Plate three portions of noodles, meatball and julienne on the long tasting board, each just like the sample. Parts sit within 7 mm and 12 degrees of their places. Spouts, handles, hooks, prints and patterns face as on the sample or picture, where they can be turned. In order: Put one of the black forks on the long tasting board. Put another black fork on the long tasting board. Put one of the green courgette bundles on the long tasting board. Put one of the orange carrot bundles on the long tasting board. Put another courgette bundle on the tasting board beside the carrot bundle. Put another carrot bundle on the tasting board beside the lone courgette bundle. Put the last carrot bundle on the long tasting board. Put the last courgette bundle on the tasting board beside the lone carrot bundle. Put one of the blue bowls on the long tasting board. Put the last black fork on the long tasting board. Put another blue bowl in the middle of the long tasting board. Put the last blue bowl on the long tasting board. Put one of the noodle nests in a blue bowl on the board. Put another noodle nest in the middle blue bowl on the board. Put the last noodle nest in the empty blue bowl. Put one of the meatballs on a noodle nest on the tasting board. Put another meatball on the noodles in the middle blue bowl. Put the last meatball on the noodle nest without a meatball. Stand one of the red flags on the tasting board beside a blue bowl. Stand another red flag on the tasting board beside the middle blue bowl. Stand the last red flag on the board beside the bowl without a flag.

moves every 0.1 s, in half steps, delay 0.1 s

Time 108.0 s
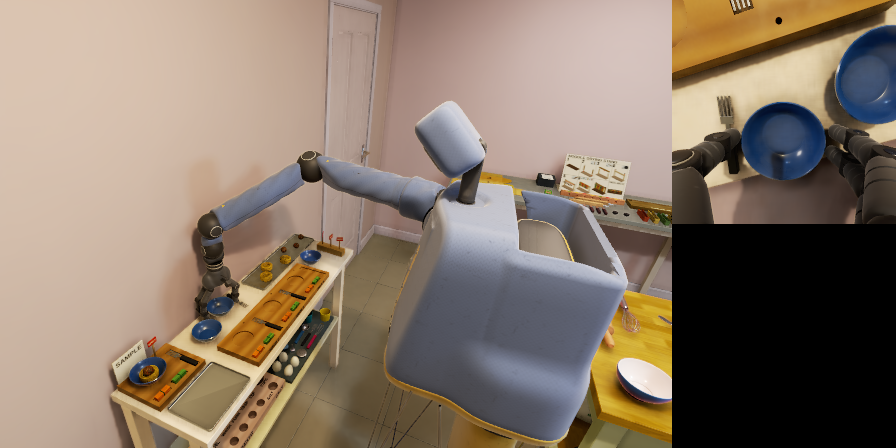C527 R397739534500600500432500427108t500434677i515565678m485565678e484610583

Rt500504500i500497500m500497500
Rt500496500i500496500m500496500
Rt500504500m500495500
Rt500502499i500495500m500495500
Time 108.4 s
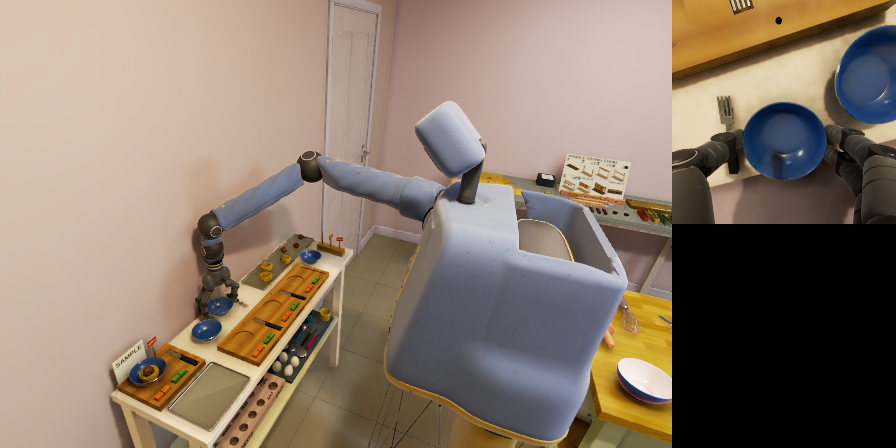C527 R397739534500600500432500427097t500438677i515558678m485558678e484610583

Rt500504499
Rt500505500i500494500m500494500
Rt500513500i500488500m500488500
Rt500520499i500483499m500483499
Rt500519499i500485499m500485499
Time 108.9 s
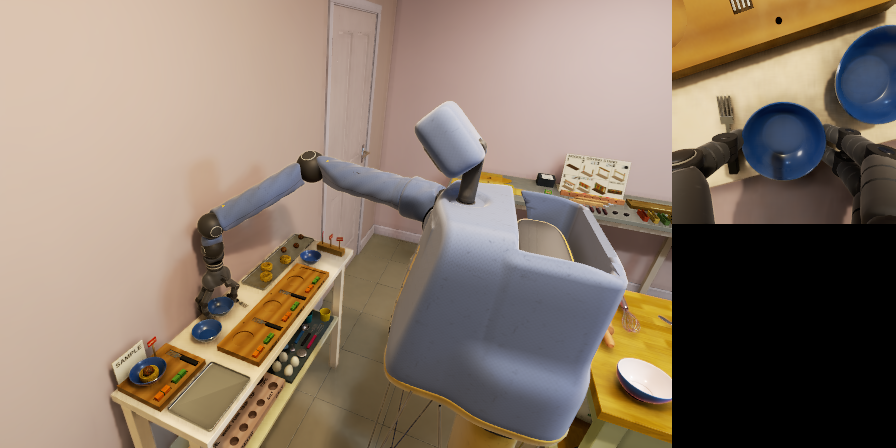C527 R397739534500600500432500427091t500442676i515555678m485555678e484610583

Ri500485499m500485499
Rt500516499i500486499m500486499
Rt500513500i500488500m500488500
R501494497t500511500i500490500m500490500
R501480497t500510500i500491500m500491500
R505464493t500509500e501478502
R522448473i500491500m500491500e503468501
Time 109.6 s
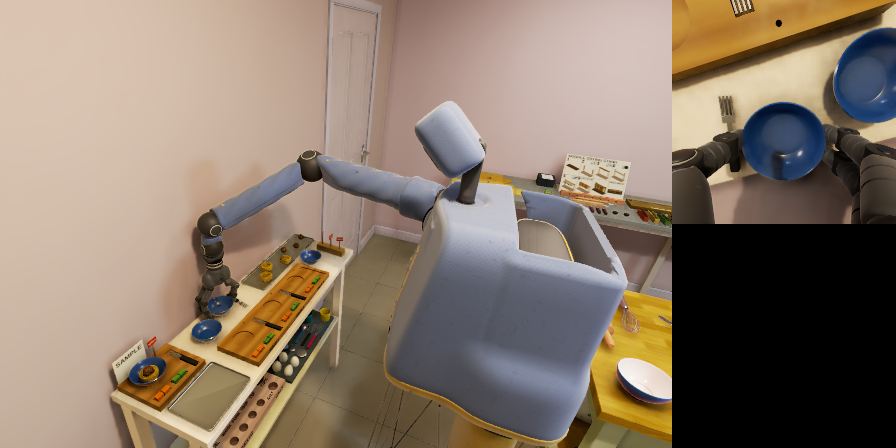C527 R397736534500600500432500427091t500441676i515555678m485555678e484607584

R539442450t500510500
R558456426
R568470411
R577490402e492500489
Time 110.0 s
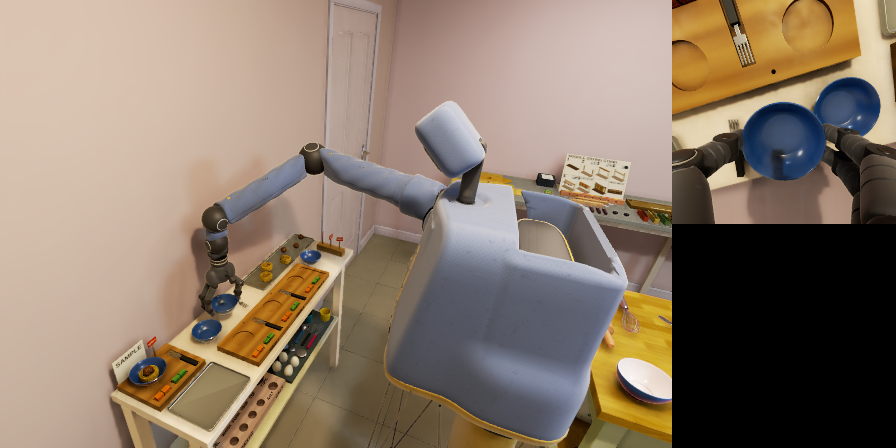C527 R408727520499600500432500427091t500441676i515555678m485555678e486602585

R575496403e489500483
R571498408
R566500415
R555502430
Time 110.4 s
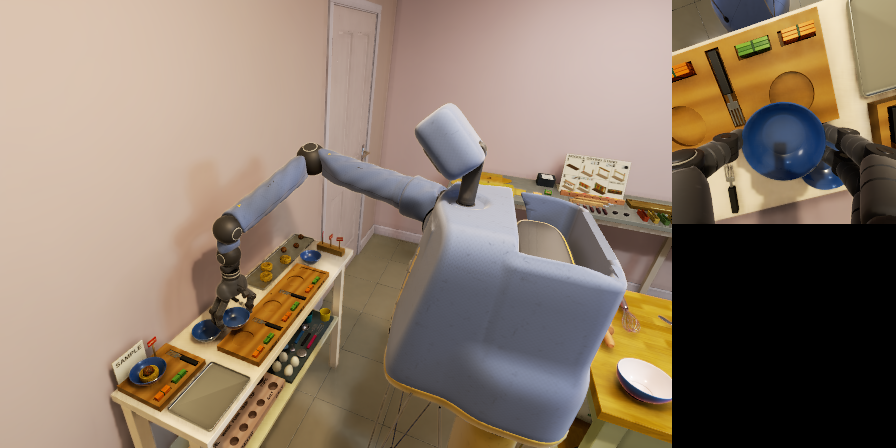C527 R423727501499600500432500427091t500441676i515555678m485555678e483603581

R541508449t500511500i500490499m500490499
R522512473
R508514489
R501510497
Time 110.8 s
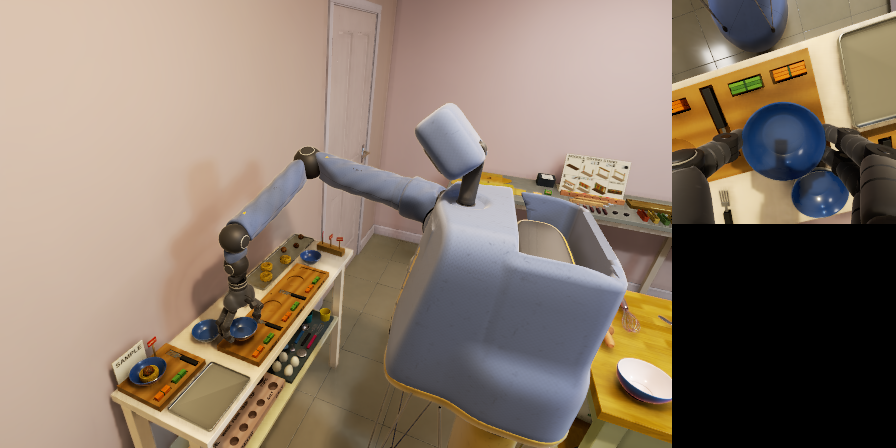C527 R428730494500600500432500427091t500441676i515555678m485555678e481606579

R502504499t500510500i500492500m500492500
R501500497
Rt500509500e498498496
hold
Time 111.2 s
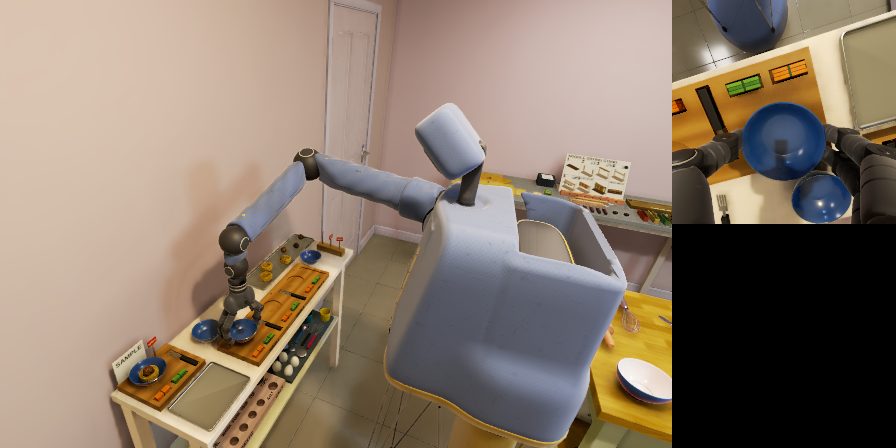C527 R428731494500600500432500427091t500441676i515555678m485555678e481606579

Rt500510500
hold
hold
R502506499
R504514498
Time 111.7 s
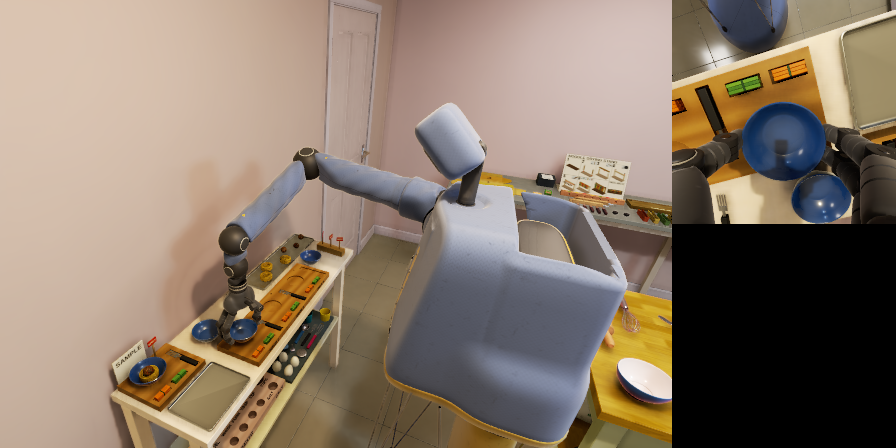C527 R428731494500600500432500427091t500441676i515555678m485555678e481606579

R504516498
R501512497t500507500i500494500m500494500
Rt500502500i500498500m500498500
Rt500499500i500501500m500501500
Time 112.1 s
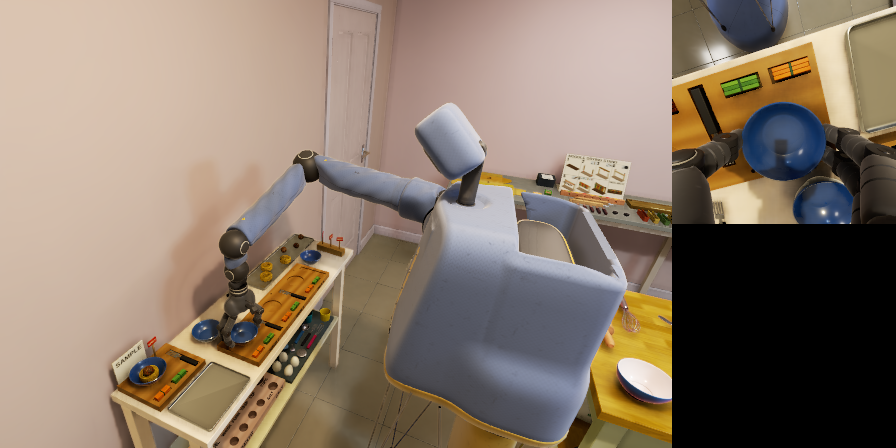C527 R428735494500600500432500427092t500441676i515555678m485556678e481608579

Rt500498500i500502500m500502500
Rt500497500i500503500m500503500
Rt500496500i500504500m500504500
Rt500493500i500510500m500509500
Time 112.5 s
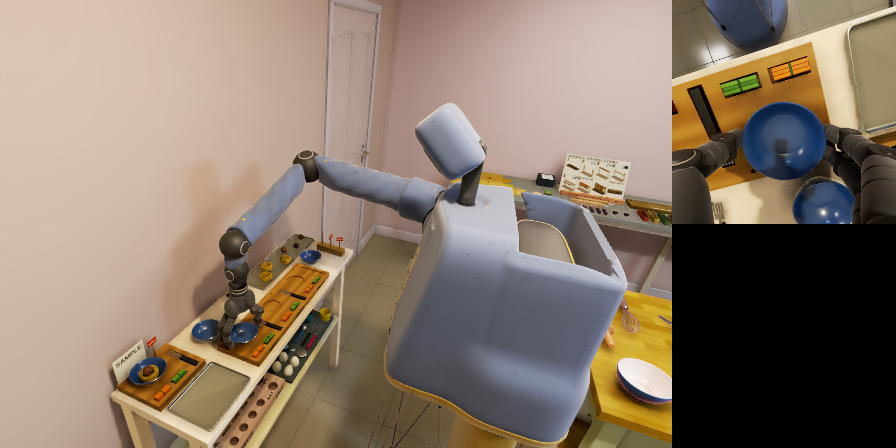C527 R429735494500600500432500427099t500437676i515559678m485559678e481608579

Rt500495500i500508500m500507500
hold
hold
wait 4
R501482497
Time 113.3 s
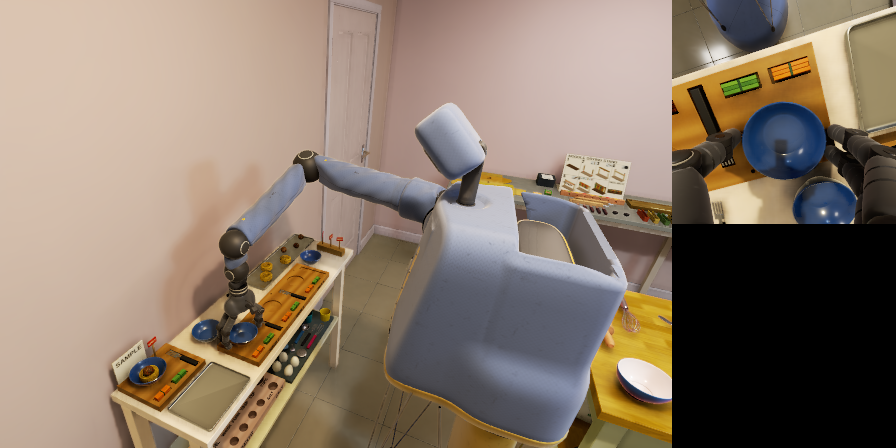C527 R429734494500600500432500427111t500432676i515566678m485566678e481608579

R499466503
R487456532500498500500
R474460566498496501500t500509500i500496500m500496500e530474539
R464472594498496501500t500517500i500488500m500488500e538480550
